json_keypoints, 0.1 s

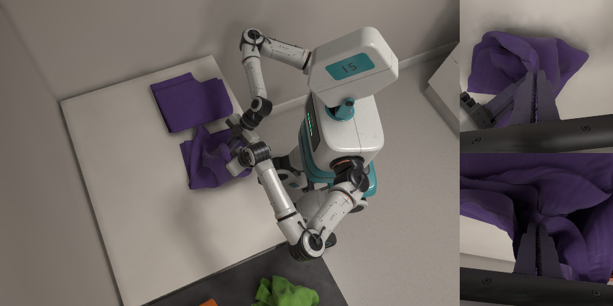R 472 43 866, 56 37 -74, -55 83 0, 4. L 443 124 947, 24 -29 -93, 78 63 0, 4. Base. Camera 560 737 2243, -8 -45 -89, -100 6 6
{"right": {"points": [405.3, -1.7, 955.8, 478.6, 32.7, 866.5, 465.6, 52.4, 866.5]}, "left": {"points": [414.6, 158.8, 1058.2, 452.4, 131.2, 947.0, 433.7, 116.1, 947.0]}, "base": [0.0, 0.0, 0.000]}

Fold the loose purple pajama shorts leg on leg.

{"right": {"points": [406.5, -4.3, 957.9, 479.7, 30.1, 868.6, 466.9, 49.5, 868.5]}, "left": {"points": [414.4, 158.8, 1058.3, 451.6, 130.5, 947.2, 434.6, 116.8, 947.1]}}
